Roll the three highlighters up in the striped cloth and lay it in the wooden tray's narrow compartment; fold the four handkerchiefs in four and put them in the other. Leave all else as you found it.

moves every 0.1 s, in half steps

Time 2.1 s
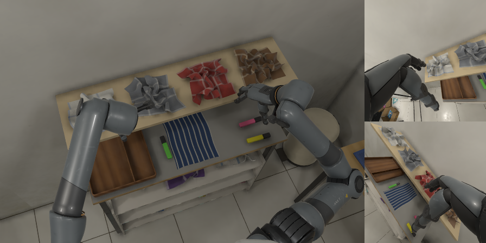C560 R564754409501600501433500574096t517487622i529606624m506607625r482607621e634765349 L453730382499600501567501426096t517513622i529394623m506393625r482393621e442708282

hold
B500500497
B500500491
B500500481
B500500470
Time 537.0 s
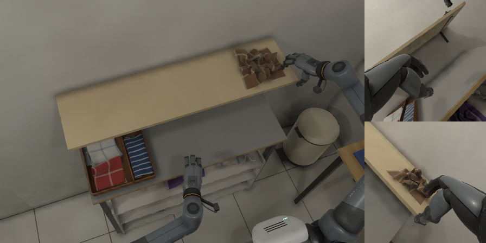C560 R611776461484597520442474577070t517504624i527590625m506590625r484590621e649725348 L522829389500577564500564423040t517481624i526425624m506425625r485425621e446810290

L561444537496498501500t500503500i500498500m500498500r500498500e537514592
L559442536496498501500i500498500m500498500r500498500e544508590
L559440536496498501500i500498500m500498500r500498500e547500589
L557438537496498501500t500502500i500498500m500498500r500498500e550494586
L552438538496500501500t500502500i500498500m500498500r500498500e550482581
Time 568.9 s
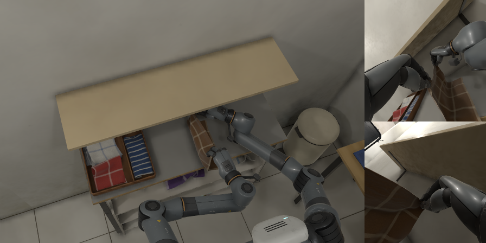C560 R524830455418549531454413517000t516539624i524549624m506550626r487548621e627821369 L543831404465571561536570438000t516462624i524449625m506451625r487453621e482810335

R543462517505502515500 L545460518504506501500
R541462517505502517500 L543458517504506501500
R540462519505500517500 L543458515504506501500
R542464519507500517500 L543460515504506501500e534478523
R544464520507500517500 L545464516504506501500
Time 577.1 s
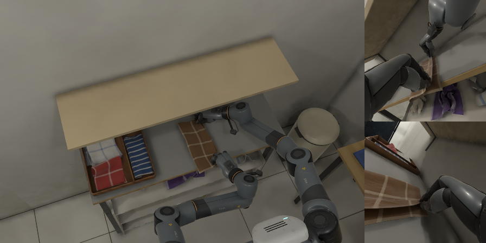C560 R530863459456589510413455520000t515539624i524549624m506552625r487550621e615803382 L550863408474589538550546426000t516461624i524450625m506449625r487450621e494820332

R499500502499500502500t502502499i500504500m500502499r500504500 L500500500t501498500i500497500m500498500r500496500
Rt503497499i501510499m500507499r499508500 L500500500500498500500t501503499i501490500m500493500r499492500
Rt502500500i501509499m500502501r500502500 Lt501502500i500495499m500498500r500496500e501496504
Rt502494499i502518498m500506500r499507500 L502500501t500508500i501492500m500492500r499491500
Rt500497500i501506500m500502500r500503500 Lt500503500i500499500m500498500r500498500
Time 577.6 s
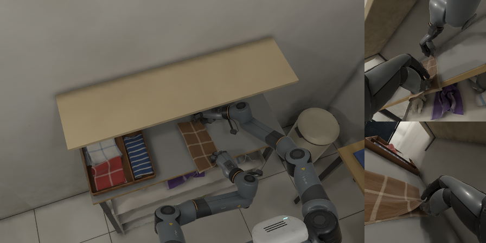C560 R529863459456589510413454520009t518535623i525564624m506558624r486558621e614803382 L550863409474589537550545427009t517466624i525439625m506440624r486440621e494820333

R502496501t499493500i500505501m500507500r499508500 L504498499t500507500i500495500m500494500r499493500
R504494501i500499501 L506494500t500502500i500499500m500498500r500498500
R508490501t499492500i500505500m500509500r499508500 L510490501t500507500i501493500m500493500r499493500
R512486502t500497500i500501500m500503500r500502500 L512486502t500502500i500498500m500498500r500498500
R518482504t500494500i500505500m500506500r499506500 L511482500t500507500i501493500m500493500r499493500
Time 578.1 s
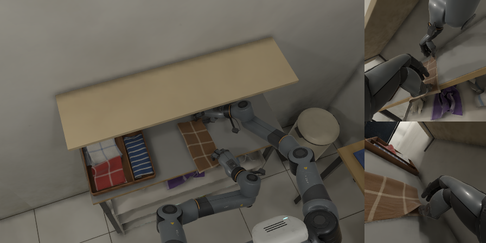C560 R532860460456589510413454520023t517527623i525567625m506567624r486567621e617802382 L552861409474589537550546427021t517472624i525434625m506435624r486434621e496820333

R519478500t500497500i500502500m500502500r500502500 L509478499501504498500t500502500i500499500m500498500r500498500
R524472498501504503500t500495500i500504500m500504500r500504500 L506474496502508501500t500506500i500495500m500495500r500495500
R527470495501506504500t500498500i500502500m500502500 L505472493503510503500t500502500i500499500m500499500r500499500
R530470494501506504500t500497500i500502500m500502500r500503500 L503472491505510504500t500504500i500496500m500497500r500497500
R530470494501506504500i500502500m500502500 L503472491506512502500t500502500i500498500e479484505
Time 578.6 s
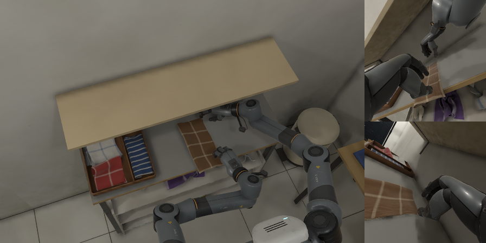C560 R539852459454588513415452523032t517523623i526571625m506571625r485571621e628798382 L554853407476587542544548424031t517477624i526429625m506430624r485429621e493818334

R524476494501504504500i500501500m500501500 L502478494504510501500i500498500m500498500r500498500
R517482495501504504500 L501484496502506501500
Lm500499500
R503498499
hold
hold
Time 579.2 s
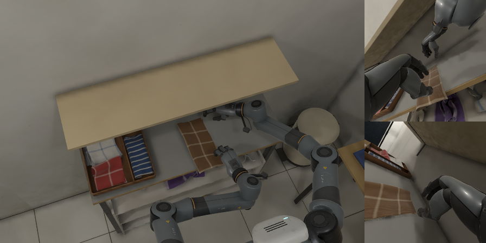C560 R542849458452587514417450525034t517522623i526572625m506572625r485572621e635796381 L554850407477587544540550423033t516478624i526428625m506428625r485428621e491816335

R510500491501502503500 L492500493504506501500t500501500i500499500r500499500
R522500480501504504500t500499500i500501500m500501500r500501500 L484500486506510502500t500502500i500498500m500499500r500498500
R534500465502508507500 L474502478508514503500
R541500455504510508500t500498500i500502500m500502500r500501500 L465504473511520504500t500503500i500498500m500498500r500498500
R543502450503512510500i500501500m500501500r500501500 L461504471511522504500m500498500
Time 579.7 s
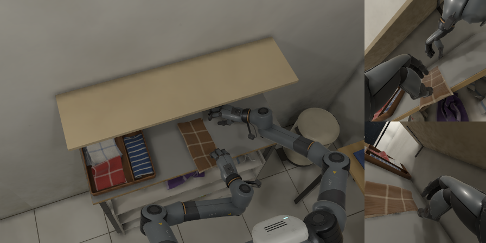C560 R548849452449584519421446529036t516521623i526573625m506573625r485573621e647799374 L549851403481583552531556423037t516480624i526426625m506427625r485426621e480814331

R540500448503512510500i500501500m500501500r500501500 L463506472511522504500i500498500m500498500r500498500e437478475
R536500447505512510500i500501500m500501500r500501500 L464508475511520504500t500502500m500498500e442474477
R534502446505514510500t500498500i500502500m500502500r500502500 L467510480513520505500i500498500m500498500r500498500
R529502442505514510500m500501500 L472510484513522505500t500502500m500498500r500498500
R524502438505514510500m500501500 L475510487511522504500t500502500i500498500m500498500r500498500
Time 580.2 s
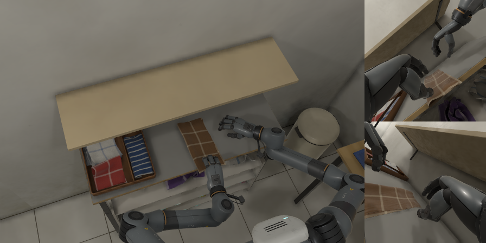C560 R558849437445578529430438535040t516519623i526575625m506575625r485575621e663809356 L540852397489575565512566426042t516482624i526424625m506424625r485423621e465808324

R516506438505514510500 L478512490510520501500
R508510437507516511500t500499500i500501500m500501500r500501500 L483516494511518500500t501502500m500499500r500499500
R499514436507516511500 L485516499513518500500i500499500m500499500e482484491
R495518437506516508500t500498500i500501500m500501500r500501500 L485518499510516501500i500499500m500499500r500499500
R490522439506514508500m500501500 L485518499509516499500t500501500
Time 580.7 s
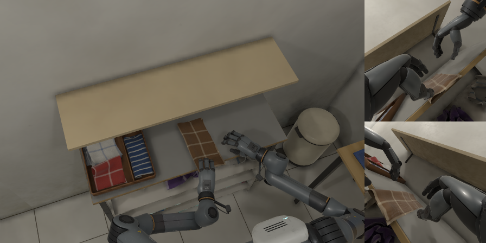C560 R560852420443571541442430541042t516518623i526576625m506576625r485576621e663828329 L536856395501568573498573432046t517485624i526422625m506422625r485422621e458804320

R487522440506514508500i500501500m500502500r500501500 L488520498509516499500t500501500i500499500m500499500r500498500
R485526441506514508500m500501500 L487522500509514499500i500499500
R481530446506512506500t501499500i500501500m500501500r500502500 L491524501509512499500t500501500i500498500m500499500
R478540460505508504500i500501500 L493534502505510498500t500501500m500499500
R480550474501504503500 L494540504503506499500i500499500e511510506
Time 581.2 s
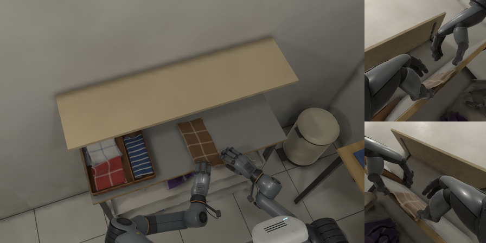C560 R555860406444565551451424543045t517516623i526577625m506578625r485578621e648841303 L534863395511562578491579439049t517486624i527420625m506421625r484420621e456804318

R481556487 L499542510
R482554496 L502536513
R482536508500500500500 L500524519500500500500
R483514519 L498508523
R490502516 L498502516
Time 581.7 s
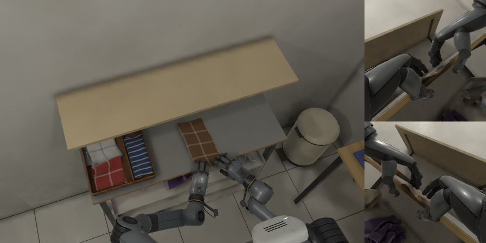C560 R551871406444564552452423543045t517516623i526578625m506578625r485578621e639845301 L534871400512561578490579440049t517486624i527420625m506420625r484420621e460808320

L500500506
hold
hold
R499498508r500499500 L497500508
R498496516t500502501i500498500m500498500r500498500 L496500518i500501500m500501500r500501500
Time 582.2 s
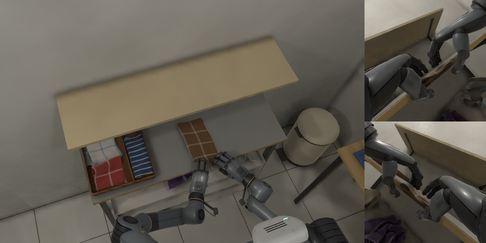C560 R550870407444565552452424543045t517516623i526578625m506578625r485578621e639845303 L533871401512561578490579439049t517486624i527420625m506420625r484420621e461808321

R500496517t500505500i500497500 L495498520
R500498513498502499500t500502500i500498500m500498500 L497498516t500498500i500503500m500502500r500502500
R500496506497502497500t500503500i500498500r500498500 L497498508498500499500t500495500
Rt500508499i500495499m500497499r500496500 Lt500498500m500502500r500502500e500492506
R502498501499500497500t500501500i500499500m500499500r500497500 L501496498498500499500t500497500i500502500r500502500
